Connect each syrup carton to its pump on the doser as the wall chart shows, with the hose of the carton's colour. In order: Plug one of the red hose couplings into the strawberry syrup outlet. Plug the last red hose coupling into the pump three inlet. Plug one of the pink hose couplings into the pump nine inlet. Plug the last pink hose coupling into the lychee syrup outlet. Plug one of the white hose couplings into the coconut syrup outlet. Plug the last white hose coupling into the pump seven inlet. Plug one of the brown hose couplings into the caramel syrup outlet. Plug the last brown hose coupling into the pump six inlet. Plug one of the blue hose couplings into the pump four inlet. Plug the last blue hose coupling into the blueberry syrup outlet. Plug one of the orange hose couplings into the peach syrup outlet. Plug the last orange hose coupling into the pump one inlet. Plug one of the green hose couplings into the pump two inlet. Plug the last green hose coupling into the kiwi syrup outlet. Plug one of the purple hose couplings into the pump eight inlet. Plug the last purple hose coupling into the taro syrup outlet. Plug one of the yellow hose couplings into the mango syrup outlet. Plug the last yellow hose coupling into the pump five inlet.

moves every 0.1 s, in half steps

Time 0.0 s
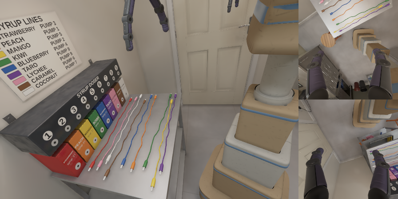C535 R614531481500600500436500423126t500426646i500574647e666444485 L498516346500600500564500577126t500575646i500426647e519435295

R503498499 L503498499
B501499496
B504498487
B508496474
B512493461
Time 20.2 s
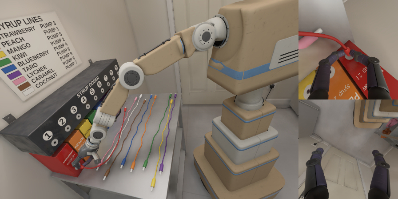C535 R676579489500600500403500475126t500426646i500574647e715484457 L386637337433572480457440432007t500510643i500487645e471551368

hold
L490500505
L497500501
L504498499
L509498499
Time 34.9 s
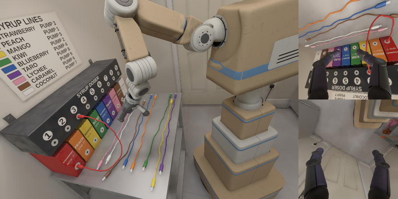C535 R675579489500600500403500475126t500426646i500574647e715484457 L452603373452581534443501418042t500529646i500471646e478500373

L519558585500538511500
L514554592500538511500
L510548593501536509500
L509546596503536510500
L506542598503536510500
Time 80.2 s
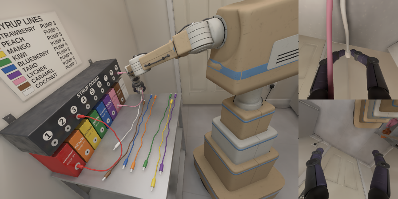C535 R675579489500600500403500475126t500426646i500574647e715484456 L450646495495587550401500490009t500512646i500486647e476560415

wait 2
L503496499
hold
L503494499t500481491i500528485
L503486497t500472484i500540474
L505474498500496500500t500469481i500544469
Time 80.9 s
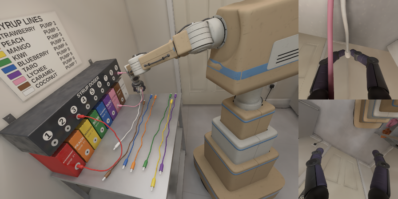C535 R675579489500600500403500475126t500426646i500574647e715484456 L450644495495587550401500490008t500511645i500486646e476560415

L508466496501488498500
L510464495503482497500
L510470495505474498500
L511482493508468496500
L509490493508462494500
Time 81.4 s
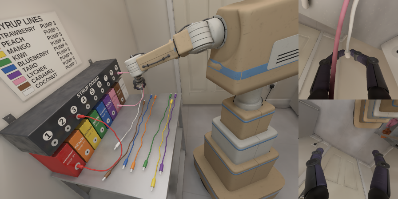C535 R675579489500600500403500475126t500426646i500574647e715484456 L451638494487585551404503471008t500511645i500486646e473557408

L508494490508462494500
L508494490507464492500
L505492491507464492500
L506494489507464492500e500500500
L505494491510462491500
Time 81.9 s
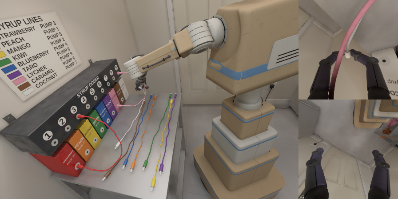C535 R675579489500600500403500475126t500426646i500574647e715484457 L452637492474583550422513438008t500511645i500486646e472558405

L505492491510462489500
L505494491510466489500
L503494492510466489500
L503494492510466489500
L505494493512466489500
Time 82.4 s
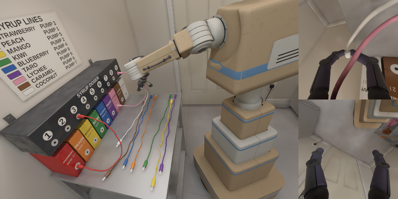C535 R675579489500600500403500475126t500426646i500574647e715484457 L453636490466581548448527419008t500511645i500486646e472560403

L504494495514466490500
L504494495517466489500
L504496495517466489500
L504496495518466491500
L506496496519468494500
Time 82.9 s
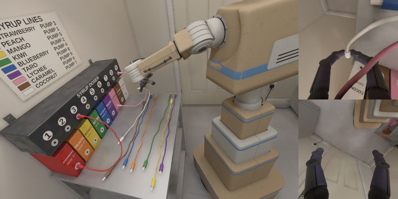C535 R675579489500600500403500475126t500426646i500574647e715484457 L453636489459577549475542413008t500511645i500486646e473562401

L507498492519468494500
L506500489518470496500
L498504482515480501500
L486506474508492507500
L463508466500508511500
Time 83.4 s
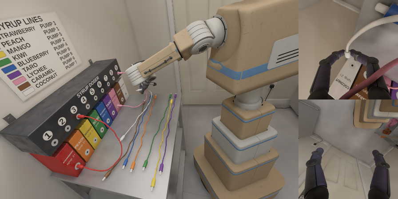C535 R675579489500600500403500475126t500426646i500574647e715484457 L451637485450571550493554416008t500511645i500486646e473564398

L444506466493518513500
L438504472492520512500
L445500483495514509500
L461496490
L476496496499502502500
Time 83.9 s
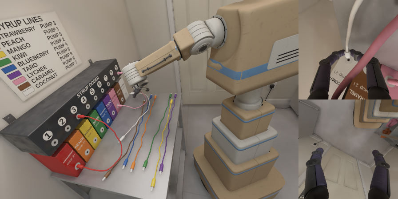C535 R675579489500600500403500475126t500426646i500574647e715484457 L438639480450569552479549415008t500511645i500486646e471561393

L488496498
L496496499
L500496500
hold
hold
hold
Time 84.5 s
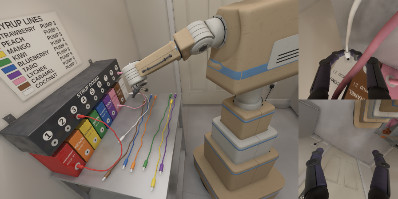C535 R675579489500600500403500475126t500426646i500574647e715484457 L436639480450569552478548415008t500511645i500486646e471561393

L491496501500504500500
L482496504499506502500
L479496505
L482498504
L482498504
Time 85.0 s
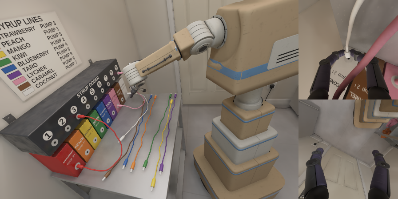C535 R675579489500600500403500475126t500426646i500574647e715484457 L432639481451569553476548416008t500511645i500486646e471561394

L482496504
L484494503
L487494502
L489494502
L489494502
